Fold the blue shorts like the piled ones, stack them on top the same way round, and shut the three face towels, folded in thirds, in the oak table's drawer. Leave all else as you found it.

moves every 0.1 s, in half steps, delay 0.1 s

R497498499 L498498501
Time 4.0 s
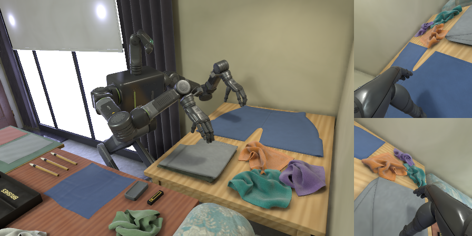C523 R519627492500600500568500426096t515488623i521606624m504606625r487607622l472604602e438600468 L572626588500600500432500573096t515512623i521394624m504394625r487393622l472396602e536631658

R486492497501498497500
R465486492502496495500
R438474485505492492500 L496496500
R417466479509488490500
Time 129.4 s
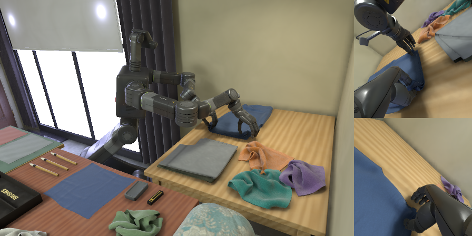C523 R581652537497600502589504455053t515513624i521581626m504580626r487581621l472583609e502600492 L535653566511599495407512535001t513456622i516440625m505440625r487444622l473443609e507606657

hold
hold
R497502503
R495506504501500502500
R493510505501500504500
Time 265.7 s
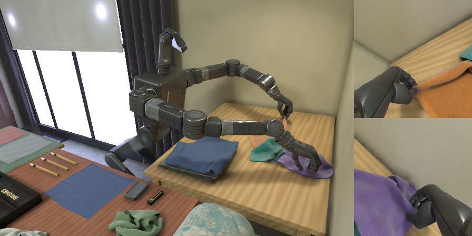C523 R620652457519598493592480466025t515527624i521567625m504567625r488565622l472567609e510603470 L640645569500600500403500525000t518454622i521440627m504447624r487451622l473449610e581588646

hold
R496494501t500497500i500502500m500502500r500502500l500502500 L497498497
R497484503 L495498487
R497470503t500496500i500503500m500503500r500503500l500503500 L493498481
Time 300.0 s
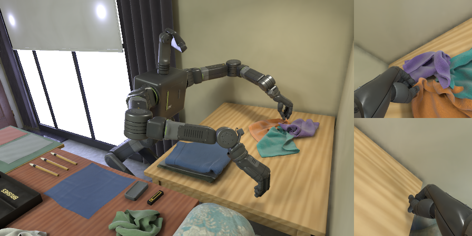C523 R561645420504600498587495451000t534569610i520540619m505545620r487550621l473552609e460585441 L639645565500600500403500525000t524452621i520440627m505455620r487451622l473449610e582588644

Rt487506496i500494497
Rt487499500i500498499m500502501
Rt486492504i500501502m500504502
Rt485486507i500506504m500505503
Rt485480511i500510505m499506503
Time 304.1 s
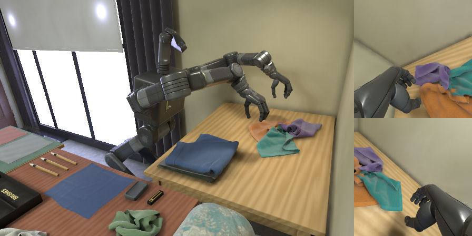C523 R579612501501600499589499455040t515519624i521574625m504574625r487575622l473577609e494561463 L633613566500600500403500522039t515480624i521425626m504426625r487426622l472424609e579576645

L576534496499508496500t500499500i500503500m500502500r500502500l500502500
L580542495499508496500t500495500i500503500m500501500
L575546494499506496500t501489498i500507499m500503500r500502500l500502500e513520467
L571552494499506496500t500499500i500502500m500500501
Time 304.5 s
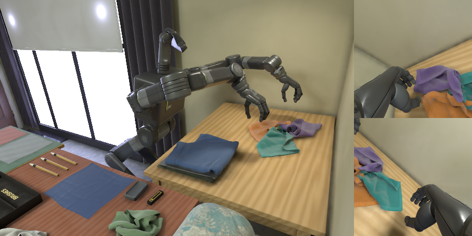C523 R580612501500600499589499455040t515519624i521574625m504574625r487575622l473577609e494561463 L648621565501600499404501527030t515474624i521430625m504428625r487428622l472426609e582580639

L565556496500508496500t500495499i500504499m500502500
L558558495500508496500t499506501i500498500m500501500r500501500l500501500
L554562494499508496500
L547568494499508498500
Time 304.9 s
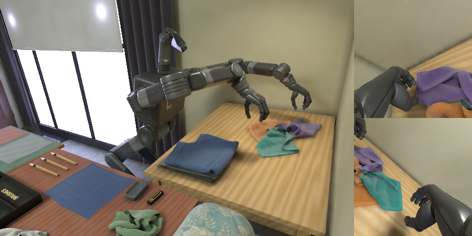C523 R580612501500600499589499455040t515519624i521574625m504574625r487575622l473577609e494561463 L659631564502600499405502532028t515473624i521431625m504429625r487429622l472427609e584584634

L541570495499510498500
L530562495500510500500
L521550498
L508526499
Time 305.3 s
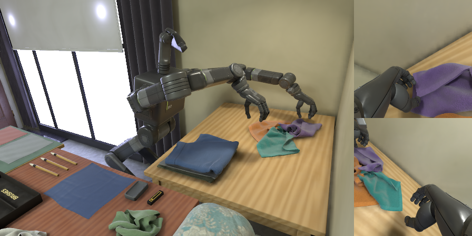C523 R580612501500600499589499455040t515519624i521574625m504574625r487575622l473577609e494561463 L667645563502600499407502537032t515477624i521430625m504429625r487429622l472427609e585591627

hold
L497496499
hold
hold
L497500499
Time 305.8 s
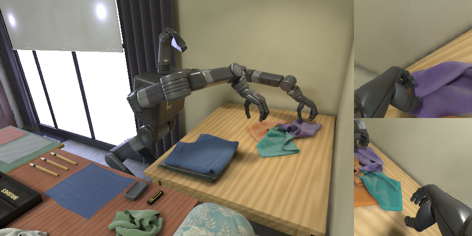C523 R579612501500600499589499455040t515519624i521574625m504574625r487575622l473577609e494560463 L668647563502600499407503538032t515477624i521430625m504429625r487429622l472427609e585594626

L497504499
L496510500
L496516500e500502496
L496520500
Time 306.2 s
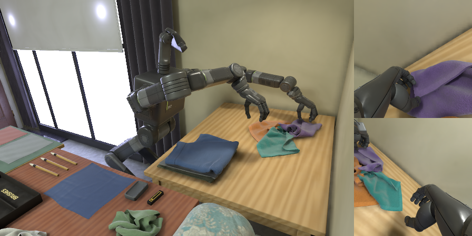C523 R580612501500600499589499455040t515519624i521574625m504574625r487575622l473577609e494561463 L668650563502600499407503538032t515477624i521430625m504429625r487429622l472427609e585594626

L497520499
L497516499
L498514501
L498508501
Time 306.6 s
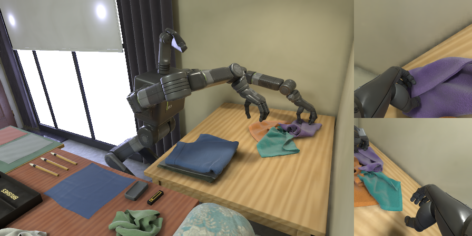C523 R580612501500600499589499455040t515519624i521574625m504574625r487575622l473577609e494561463 L668653563502600498407503538032t515477624i521430625m504429625r487429622l472427609e585595625

hold
Li500500501
hold
Lt501500501i500499501
Lt501498500i500501500m500502500r500502500l500502500
Lt501490498i500505499r500506500l500506500
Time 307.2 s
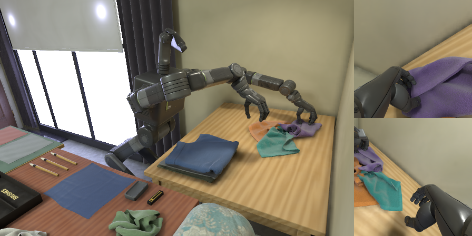C523 R579612501500600499589499455040t515519624i521574625m504574625r487575622l473577609e494561463 L668653563503600498407503538032t515477625i521431625m504430625r487429622l472427609e585596625

L498502501500502500500t502479494i500512497m500505499r500506500l500507500
L500502500t503469489i499517495m501508498r500505500
L500502500t504470486i499518494m501510497r500503500l500503500
L499500498t503478489i499515495m500508498r500504500l500503500
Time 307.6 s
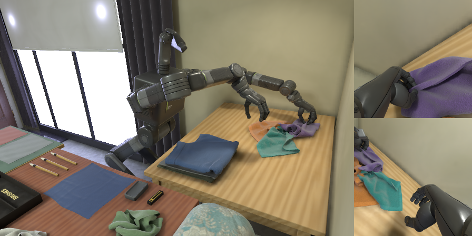C523 R580612501500600499589499455040t515519624i521574625m504574625r487575622l473577609e494561463 L669654562503600498408504539002t516456619i520440623m505439623r487436622l472434609e586596625

L499500498t503480490m500506499r500504500l500504500
Lt503481491r500504500l500504500
L500500500501500497500i500516495m500504499r500504500l500504500
L500500500t502483492m500504499r500504500l500504500
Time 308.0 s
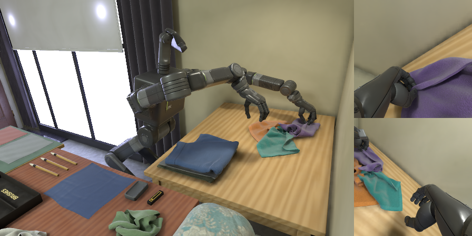C523 R579612501500600499589499455040t515519624i521574625m504574625r487575622l473577609e494561463 L669654562503600498408504538000t516456620i520440624m504442623r487441622l472439609e586596624

L502502499t503480490i500517494m500505499
Lt503479490i500517494m500505499r500502500l500502500
L499502498499498498500t503475486i499520492m500506498r500502500l500502500
L499502498t503472484i499522491m500507497
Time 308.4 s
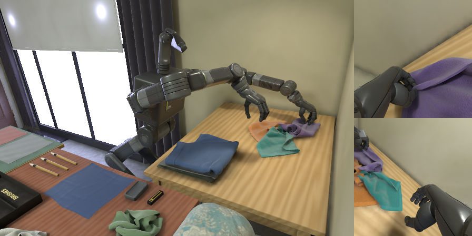C523 R579612501501600499589499455040t515519624i521574625m504574625r487575622l473577609e494561463 L670653562504600498408505538000t517456621i522441625m504444623r487444622l472442609e586596624

L499502498499500498500t503473485r500502500l500502500
Lt505474486i502521492m501505498
Lt505476488i504520493
Lt504478489i504519493m501505499r500501500l500501500
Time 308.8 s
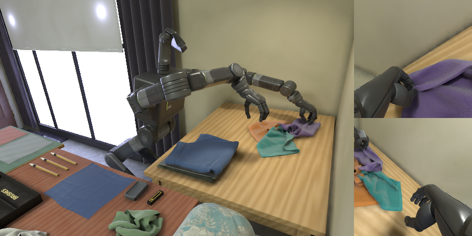C523 R579612501500600499589499455040t515519624i521574625m504574625r487575622l473577609e494561463 L670653562506600497408506538000t515456621i517440625m504445623r487446622l472444609e586596624

Lt504470483i502524490m500508497r500502500l500501500
Lt504468481i500526489m500509497l500502500
Lt503468480i499526488m501508496
Lt503467480i499527488m501508496r500501500
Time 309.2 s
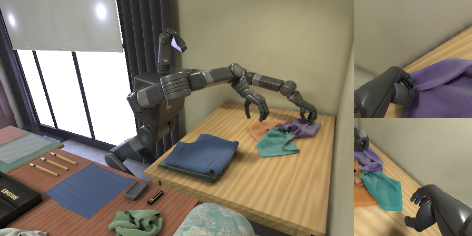C523 R579612501500600499589499455040t515519624i521574625m504574625r487575622l473577609e494561463 L670653562506600497408506538000t518455622i521441626m504447623r487448622l472446609e586596624

Lr500501500l500501500
hold
Lt503466479i499528487r500501500l500501500
Lm501508496l500501500
hold
L496500500r500501500
L496488501
L494474502500500500500m500509496
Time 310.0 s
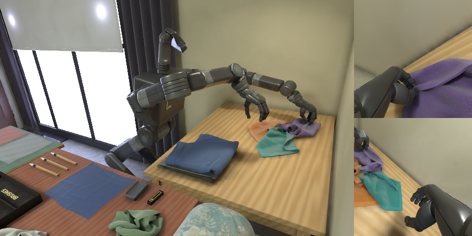C523 R579612501500600499589499455040t515519624i521574625m504574625r487575622l473577609e494561463 L670653562506600497408506538000t518455622i521440626m505447623r487450622l472448609e586596624

L491454505
L488438507
L488430507i498529487l500501500
L488432502
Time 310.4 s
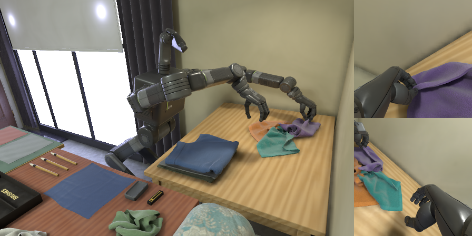C523 R580612501500600499589499455040t515519624i521574625m504574625r487575622l473577609e494561463 L669645563506600497408506538000t518455622i521440626m505448624r487450622l472448609e585592628

L489436498e497468503
L486436491t503466479r500501500
L482436486
L478436481501500502500
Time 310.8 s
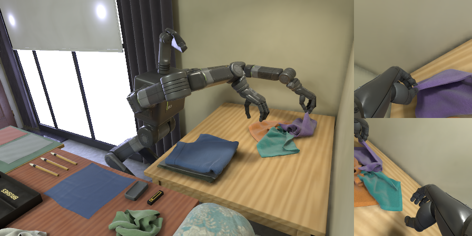C523 R580612501500600499589499455040t515519624i521574625m504574625r487575622l473577609e494561463 L668634563506600497408507538000t519454622i522441627m505448624r487451622l472449609e585587629

L475438475m500509495
L474440472t503466478i497529486
L472444472501502502500
L472446472
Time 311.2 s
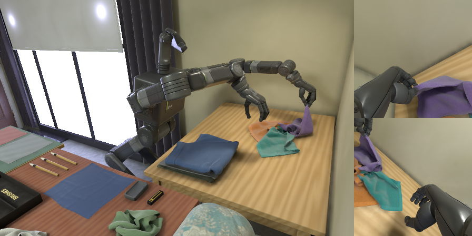C523 R580612501500600499589499455040t515519624i521574625m504574625r487575622l473577609e494561463 L663622558505600497408506538000t518454622i522441627m504449623r487451622l472449609e585581627

L469452469501504502500m501508496
L467454466500504500500
L466456462500506500500e498476479
L465458460e495474481
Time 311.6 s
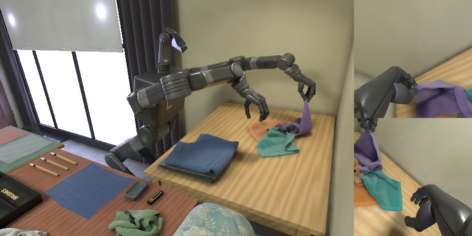C523 R580612501500600499589499455040t515519624i521574625m504574625r487575622l473577609e494561463 L658614553504600497409505540000t518454622i521441627m504449623r487451622l472449609e584578625

L468466463500504500500
L476476471
L485488484500502500500
hold
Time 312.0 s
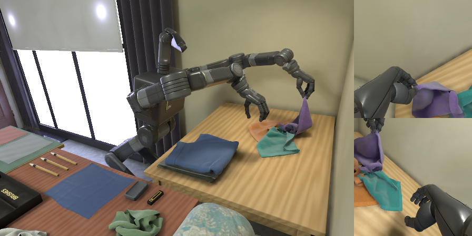C523 R579612501501600499589499455040t515519624i521574625m504574625r487575622l473577609e494560463 L653608546504600497410505542000t518454622i521441627m504449624r487451622l472449609e584574622

hold
hold
hold
hold
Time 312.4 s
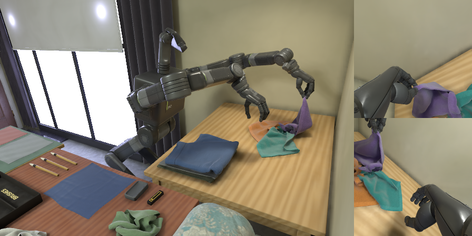C523 R580612501500600499589499455040t515519624i521574625m504574625r487575622l473577609e494561463 L652607545504600497410505543000t518454622i521441627m504449624r487451622l472449609e584574622

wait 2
L494486496
L487474490503502501500
L480460482
L475454480503502503500
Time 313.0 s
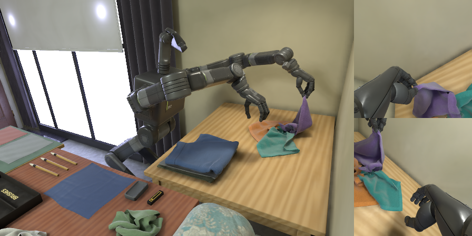C523 R580612501500600499589499455040t515519624i521574625m504574625r487575622l473577609e494560463 L652605545504600497410505543000t518454622i521441627m504449624r487451622l472449609e583573621

L472450477501502504500
L471448475501504504500
L471450475501504504500
L470452473501504504500
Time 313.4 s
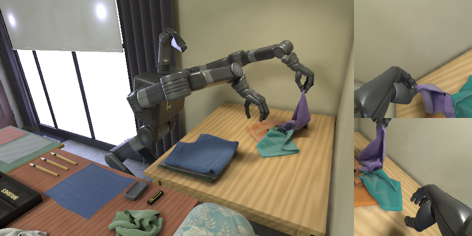C523 R579612501500600499589499455040t515519624i521574625m504574625r487575622l473577609e494560463 L647597540502600499411502545000t518454622i521441627m504449623r487451622l472449609e582569616

L470452473501504504500
L470452473504504505500
L469456471504506505500
L469458471502506506500e484472459
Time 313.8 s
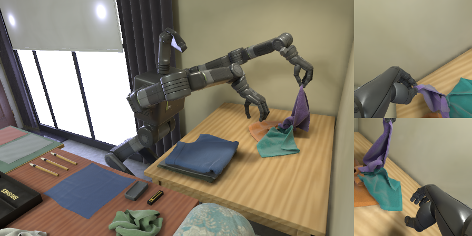C523 R580612501500600499589499455040t515519624i521574625m504574625r487575622l473577609e494560463 L642588535499600500412499547000t518454622i521441627m504449623r487451622l472449609e580564610

L472464477502506506500
L478470481
L485484489501502502500
hold
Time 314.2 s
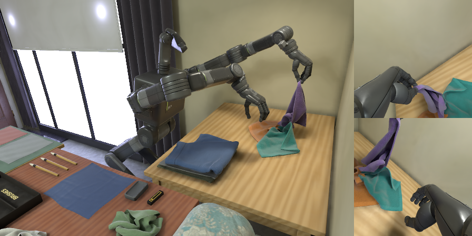C523 R579612501500600499589499455040t515519624i521574625m504574625r487575622l473577609e494561463 L637581531496600502414495550000t518454622i521441627m504449623r487451622l472449609e578560604

hold
L499498503
hold
hold
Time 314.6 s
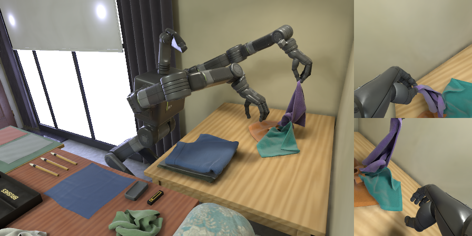C523 R579612501500600499589499455040t515519624i521574625m504574625r487575622l473577609e494561463 L636581530495600502414495551000t518454622i521441627m504449623r487451622l472449609e577560604

hold
hold
hold
hold
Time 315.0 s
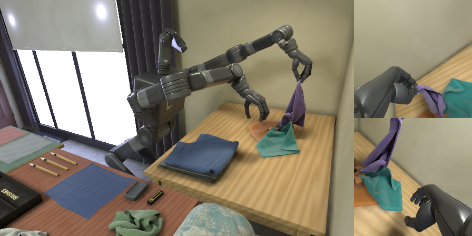C523 R579612501500600499589499455040t515519624i521574625m504574625r487575622l473577609e494561463 L636581530495600502414495551000t518454622i521441627m504449623r487451622l472449609e577560604

hold
L498496501
hold
hold
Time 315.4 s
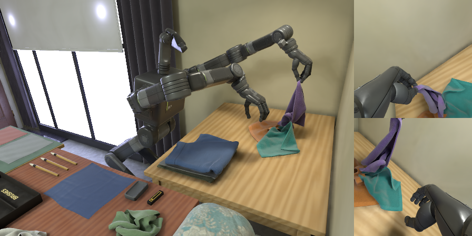C523 R579612501500600499589499455040t515519624i521574625m504574625r487575622l473577609e494561463 L636581530495600502414495550000t518454622i521441627m504449623r487451622l472449609e577560604

hold
L496498501
hold
hold
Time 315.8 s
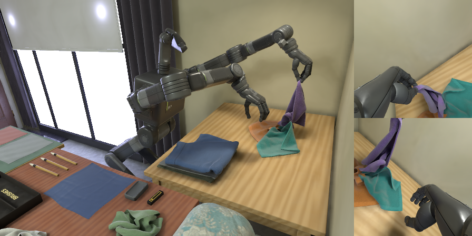C523 R579612501500600499589499455040t515519624i521574625m504574625r487575622l473577609e494561463 L636581530495600502414495551000t518454622i521441627m504449623r487451622l472449609e577560604

hold
hold
hold
hold
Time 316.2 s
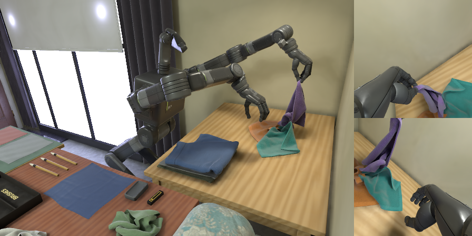C523 R579612501500600499589499455040t515519624i521574625m504574625r487575622l473577609e494561463 L636581530495600502414495550000t518454622i521441627m504449623r487451622l472449609e577560604

hold
R497498499i500501500 L497498499
R491498488500498500500i500499500 L500504489499502498500
R482500475t500501500m500499500r500499500l500499500 L505512474499502496500
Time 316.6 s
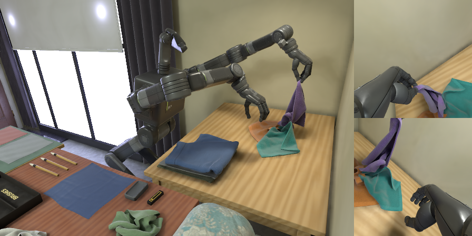C523 R579612501500600499589499455041t515519624i521575625m504574625r487575622l473577609e494561463 L636581530495600502414495551000t518454622i521441627m504449623r487451622l472449609e577560604

R473500457500496500500t500505499 L507520458498504494500
R466502447500494500500t500502500m500498500 L509526447497504493500
R465502443500492500500t500504500i500499500m500499500r500499500 L507532441495504491500
R466502445500494500500t500508499i500496500m500498500l500499500 L503534443495504491500
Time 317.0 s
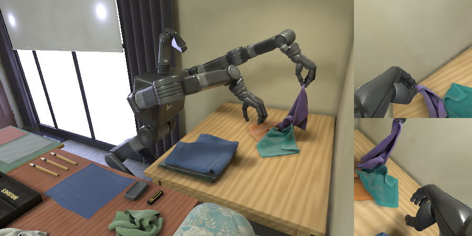C523 R575613492500600499591499458036t515522624i521574625m504573625r487574622l473576609e488562458 L639585522499600501415499553000t518454622i521441627m504449623r487451622l472449609e577562598

R467502448500494500500t500501500i500500501m501500500 L497536449495504491500
R469502452500494500500t500497500i500500501 L493538454495504491500
R471502453500494500500i500501500e457508478 L489540455495504493500
R472502455500496500500i500499500m500499501r500499500l500499500 L484540455495504493500
